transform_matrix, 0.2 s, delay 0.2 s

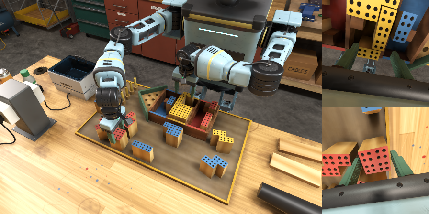R 622 -235 90, 0 0 -100, 100 8 0, 64. L 292 -72 123, -1 -1 -100, 0 -100 1, 69. Base. Camera 1028 187 800, -63 -33 -71, -45 89 -2
right matrix: -0.080 0.997 -0.001 0.622 0.997 0.080 0.002 -0.235 0.002 -0.001 -1.000 0.090; gripper: 0.064
left matrix: 1.000 0.004 -0.013 0.292 0.003 -1.000 -0.006 -0.072 -0.013 0.006 -1.000 0.123; gripper: 0.069
base: 0.000 0.000 0.000

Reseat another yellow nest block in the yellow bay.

right matrix: -0.080 0.997 0.000 0.622 0.997 0.080 0.001 -0.235 0.001 0.000 -1.000 0.091
left matrix: 1.000 0.003 -0.012 0.274 0.003 -1.000 -0.008 -0.058 -0.012 0.008 -1.000 0.123
